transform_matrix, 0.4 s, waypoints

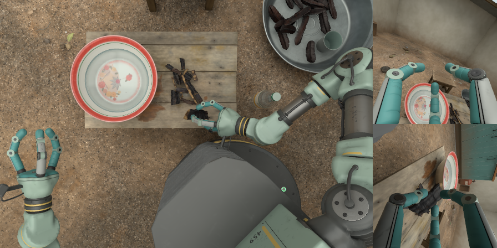R 374 -156 416, 73 45 -52, 67 -32 67, 32, tips 0 -25 147, 18 10 145, -24 13 147. L 623 160 682, 71 -71 1, -42 -41 81, 48, tips 0 32 147, 28 -16 146, -27 -16 146. Camera 400 -116 1358, -2 1 -100, -71 -71 1
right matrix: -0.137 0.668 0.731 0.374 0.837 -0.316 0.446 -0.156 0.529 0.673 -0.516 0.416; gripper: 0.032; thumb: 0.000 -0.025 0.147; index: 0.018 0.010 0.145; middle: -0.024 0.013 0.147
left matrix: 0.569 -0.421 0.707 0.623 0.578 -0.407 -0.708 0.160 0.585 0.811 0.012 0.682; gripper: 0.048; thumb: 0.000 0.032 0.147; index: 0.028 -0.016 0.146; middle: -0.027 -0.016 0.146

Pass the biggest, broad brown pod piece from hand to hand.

right matrix: -0.339 0.653 0.677 0.391 0.812 -0.160 0.561 -0.141 0.475 0.740 -0.476 0.431; gripper: 0.017; thumb: 0.000 -0.021 0.145; middle: -0.020 0.007 0.145
left matrix: 0.560 -0.236 0.794 0.647 0.745 -0.275 -0.608 0.171 0.362 0.932 0.021 0.683; middle: -0.028 -0.016 0.146
